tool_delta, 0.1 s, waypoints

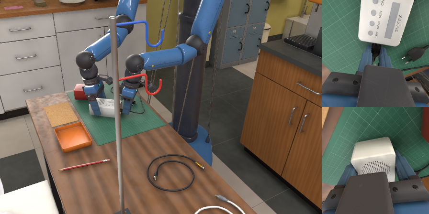R -240 724 1122, 20 98 -3, 16 0 99, 74. L -122 719 1102, -17 98 3, 16 0 99, 19. Base. Camera 748, 2 54 84, 100 -3 0

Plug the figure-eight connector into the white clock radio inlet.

R500500500500500500490 L503500501500500501481 B500500500
